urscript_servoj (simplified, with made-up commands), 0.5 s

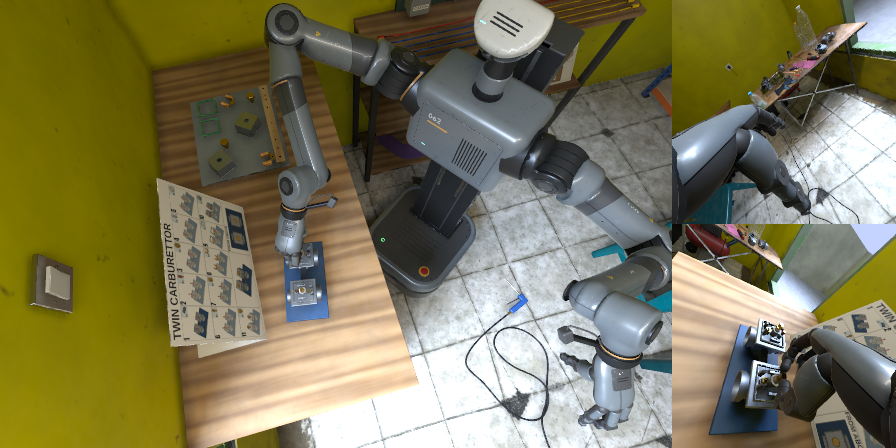R joints 107 80 -121 127 57 -34 64, 557 -160 118, 0 -1 -100, 92 39 -1, 2, tips 17 33 108, 25 59 109, 6 44 69, -13 41 63. L joints -15 71 34 130 51 -103 65, 423 508 239, 1 0 -100, -64 -77 0, 96, tips 17 13 122, 29 -106 123, 6 -107 125, -18 -107 121. Torso joints 605. Base. Camera 710 149 1064, -27 -28 -92, -66 75 -3
right: servoj([1.8733, 1.4001, -2.1060, 2.2237, 0.9873, -0.5948, 1.1206])
right: rq_move(249)
right: set_thumb([0.017, 0.033, 0.108])
right: set_index([0.025, 0.059, 0.109])
right: set_middle([0.006, 0.044, 0.069])
right: set_ring([-0.013, 0.041, 0.063])
left: servoj([-0.2555, 1.2390, 0.6009, 2.2651, 0.8890, -1.8048, 1.1259])
left: rq_move(0)
left: set_thumb([0.017, 0.013, 0.122])
left: set_index([0.029, -0.106, 0.123])
left: set_middle([0.006, -0.107, 0.125])
left: set_ring([-0.018, -0.107, 0.121])
set_torso([0.605])
set_base([0.000, 0.000, 0.0000])

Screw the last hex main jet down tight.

right: servoj([1.8111, 1.3750, -1.9250, 2.0395, 1.9178, -0.5192, -0.1955])
right: rq_move(250)
right: set_middle([0.006, 0.044, 0.074])
right: set_ring([-0.013, 0.040, 0.066])
left: servoj([-0.2563, 1.2394, 0.5971, 2.2662, 0.8865, -1.8030, 1.1284])
set_torso([0.606])
set_base([0.000, 0.000, 0.0003])
